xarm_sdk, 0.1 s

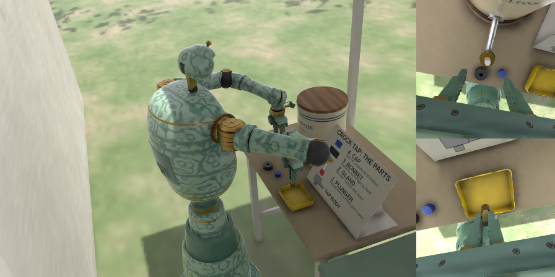R 308 -277 127, -1 1 -100, -30 -95 0, 10. L 439 -53 184, 1 -1 -100, -31 -95 0, 66. Base. Camera -660 -1300 1341, 41 72 -56, 82 -56 -13
right.set_servo_cartesian([308.3, -276.8, 126.9, -179.9, 0.8, -17.6])
right.set_gripper_position(81)
left.set_servo_cartesian([439.1, -52.8, 184.3, 179.7, -0.8, -18.0])
left.set_gripper_position(510)
base.move(0.0, 0.0, 0.0)

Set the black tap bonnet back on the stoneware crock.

right.set_servo_cartesian([308.1, -276.5, 127.1, -179.9, 0.7, -17.6])
right.set_gripper_position(0)
left.set_servo_cartesian([395.5, -37.8, 175.1, 180.0, -0.2, -18.0])
base.move(0.1, 0.0, 0.0)
